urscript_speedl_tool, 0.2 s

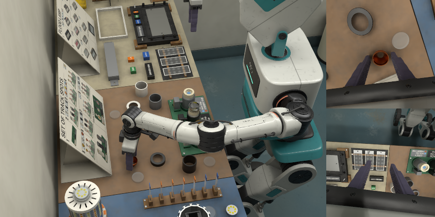R 123 1156 1550, 0 100 -1, 9 -1 -100, 54. L -125 1396 1008, -7 100 1, -17 0 -98, 59. Base. Camera 1422, 0 74 68, 100 0 0

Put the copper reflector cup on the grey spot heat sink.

speedl(in_tool([0.000, 0.000, 0.000, 0.00, 0.00, 0.00]), a=5) # right
rq_move(147) # right
speedl(in_tool([0.000, 0.000, 0.000, 0.00, 0.00, 0.00]), a=5) # left
rq_move(174) # left
set_base([0.000, 0.000, 0.00])
